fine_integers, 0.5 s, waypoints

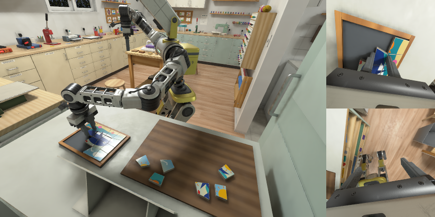R 298 -167 296, 0 0 -100, 0 -100 0, 110. L 507 358 31, -6 -8 -99, -60 -80 10, 33. Base. Camera 306 934 510, -21 -81 -55, -97 22 4
29759,-16681,29626,-31411,0,-11,11000,50749,35835,3076,28895,-9658,-500,3298,0,0,0

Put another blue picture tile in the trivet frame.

29782,-16666,29615,-31413,0,-4,11000,50745,35833,3407,28889,-9654,-506,4798,1,4,4
